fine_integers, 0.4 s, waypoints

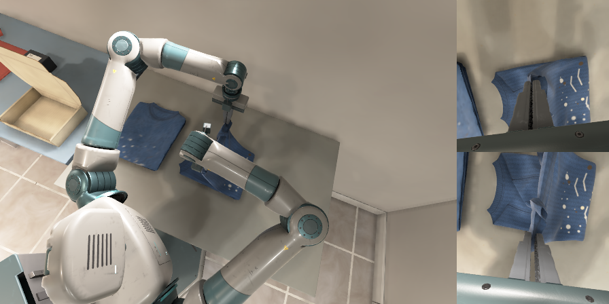R 413 102 231, 15 9 -98, 51 -86 0, 7. L 616 219 232, 1 0 -100, 50 -86 0, 2. Base. Camera 250 -127 983, 33 27 -90, 78 -62 10
41295,10153,23145,-29800,-8092,-2654,698,61599,21910,23160,30313,8171,79,223,0,0,0

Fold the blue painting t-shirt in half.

38642,14579,17735,-29743,-8086,-2659,746,58981,26266,17657,30375,8121,54,7,-4,4,5
